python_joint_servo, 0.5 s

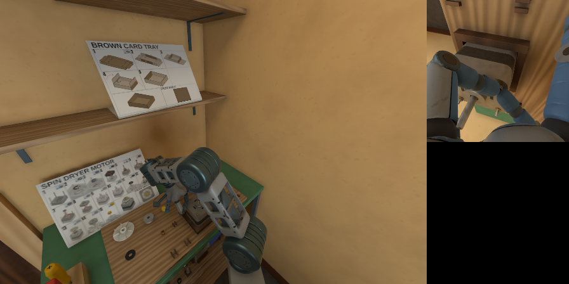R joints 19 -59 27 97 42 72 21, 516 58 99, -14 -38 -91, 94 -35 0, 3, tips 0 -10 127, 115 0 146, 0 11 128, -114 0 146. Torso joints 581. Base. Camera 24 129 729, 80 -33 -50, -38 -93 0
arm.servo_j([0.339, -1.027, 0.478, 1.690, 0.732, 1.262, 0.371])
arm.gripper.move(0.003)
arm.move_thumb(0.000, -0.010, 0.127)
arm.move_index(0.115, 0.000, 0.146)
arm.move_middle(0.000, 0.011, 0.128)
arm.move_ring(-0.114, 0.000, 0.146)
torso.move(0.581)
base.move(0.000, 0.000, 0.000)

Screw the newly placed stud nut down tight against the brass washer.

arm.servo_j([0.856, -1.399, 0.841, 1.049, 0.428, 1.679, 1.248])
arm.gripper.move(0.000)
arm.move_thumb(0.000, -0.005, 0.122)
arm.move_index(0.106, 0.000, 0.152)
arm.move_middle(0.000, 0.002, 0.119)
arm.move_ring(-0.102, 0.000, 0.154)
base.move(0.000, 0.000, -0.001)
